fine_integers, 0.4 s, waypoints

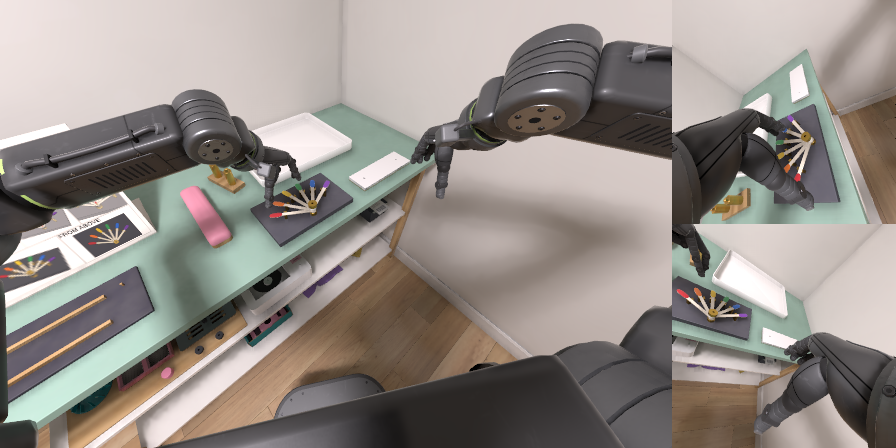R 421 -239 1074, 0 0 -100, 100 0 0, 81, tips 13 -10 103, 18 89 104, 3 90 105, -11 90 102, -24 88 86. L 507 29 1009, 1 0 -100, -80 60 -1, 81, tips 12 11 103, 20 -88 105, 5 -90 105, -9 -34 55, -18 -33 50. Base. Camera 129 -15 1331, 62 -12 -77, -18 -98 0
42053,-23897,107394,-22205,-22195,4,8060,1255,-1038,10328,1775,8900,10427,331,8962,10528,-1054,8991,10218,-2366,8784,8576,50747,2890,100889,-13965,28083,-77,8060,1244,1058,10317,2033,-8764,10483,524,-8975,10531,-865,-3427,5522,-1798,-3297,5009,0,0,0

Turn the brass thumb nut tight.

done
